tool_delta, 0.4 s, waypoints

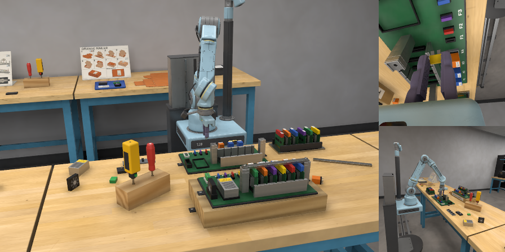R 60 569 1519, 0 100 0, -22 0 98, 18. Base. Camera 686, -1 33 94, 100 2 0

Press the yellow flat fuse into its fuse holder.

R483526527500448500482 B500500500
